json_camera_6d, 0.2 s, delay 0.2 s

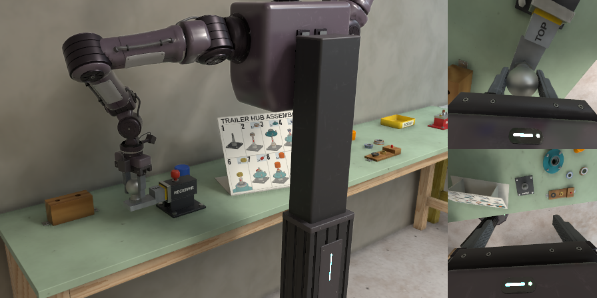R 419 -453 1756, 0 95 31, 84 -17 52, 110. L -269 129 1406, 0 95 32, 80 19 -57, 50. Base. Camera 658, 0 -95 -31
{"right": {"position": [0.419, -0.453, 1.756], "rotation": [-0.546, -0.257, 0.798, 0.838, -0.172, 0.518], "gripper": 0.110}, "left": {"position": [-0.269, 0.129, 1.406], "rotation": [0.599, -0.256, 0.758, 0.800, 0.190, -0.569], "gripper": 0.050}, "base": [0.000, 0.000, 0.000]}

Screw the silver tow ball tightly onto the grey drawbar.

{"right": {"position": [0.419, -0.453, 1.756], "rotation": [-0.546, -0.258, 0.797, 0.838, -0.172, 0.518], "gripper": 0.110}, "left": {"position": [-0.269, 0.129, 1.405], "rotation": [0.986, -0.057, 0.157, 0.167, 0.308, -0.937], "gripper": 0.040}, "base": [0.000, 0.000, 0.000]}
